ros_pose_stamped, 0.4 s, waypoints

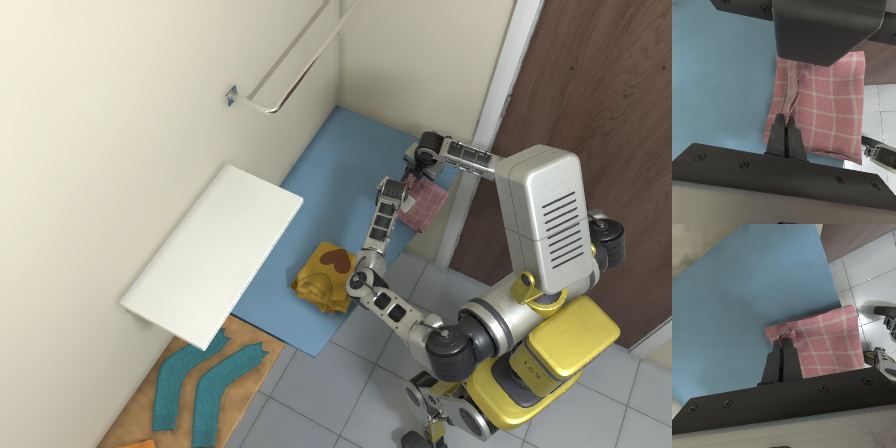R 580 -169 58, 18 -11 -98, -95 -27 -15, 2. L 556 -75 48, 30 -41 -86, -95 -24 -21, 2. Base. Camera -137 633 1554, 42 -29 -86, -57 -82 0
right_pose: {position: {x: 0.5805, y: -0.1688, z: 0.0580}, orientation: {x: -0.790, y: 0.604, z: -0.105, w: 0.014}}
right_gripper: {position: 0.0023}
left_pose: {position: {x: 0.5562, y: -0.0755, z: 0.0484}, orientation: {x: 0.745, y: -0.613, z: 0.255, w: 0.067}}
left_gripper: {position: 0.0022}
base: {forward: 0.0000, left: 0.0000, turn_left: 0.000}

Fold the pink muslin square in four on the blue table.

right_pose: {position: {x: 0.5827, y: -0.1681, z: 0.0471}, orientation: {x: -0.790, y: 0.603, z: -0.105, w: 0.013}}
right_gripper: {position: 0.0038}
left_pose: {position: {x: 0.5580, y: -0.0748, z: 0.0377}, orientation: {x: 0.746, y: -0.614, z: 0.249, w: 0.069}}
left_gripper: {position: 0.0000}
